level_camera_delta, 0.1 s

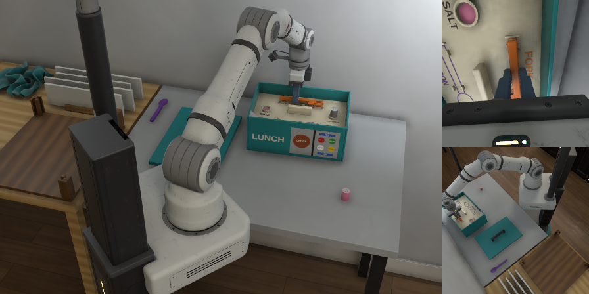R 242 1054 1617, 0 100 0, 22 0 97, 13. Base. Camera 1177, -1 62 79, 100 1 0

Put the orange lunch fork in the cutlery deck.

R500503500500499499494 B500500500
